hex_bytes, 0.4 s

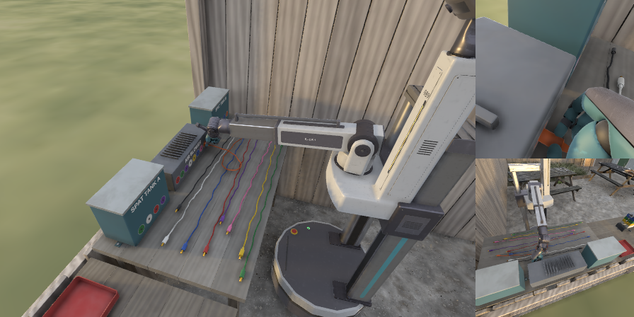R -165 859 1207, -37 93 -6, 27 16 95, 0, tips 16 37 105, 19 59 104, 7 32 70, -8 29 64, -17 31 56. Base. Camera 902, 1 62 78, 100 -2 0

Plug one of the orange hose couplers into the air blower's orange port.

8048207F7800800800FF8800800800800800800800800800800800800800800800800800800
